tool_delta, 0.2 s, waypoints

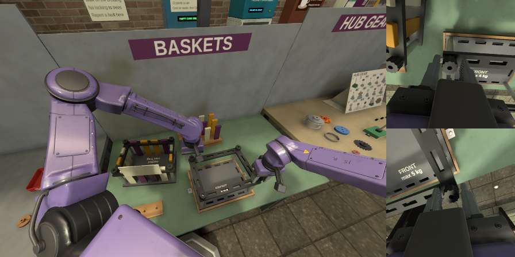R 282 545 239, 0 100 0, 100 0 6, 38. L -5 544 338, 0 100 0, 99 0 15, 38. Base. Camera 1510, 0 71 71, 100 0 0

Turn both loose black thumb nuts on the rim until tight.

R500500500500500500462 L500500500500500500462 B500500500
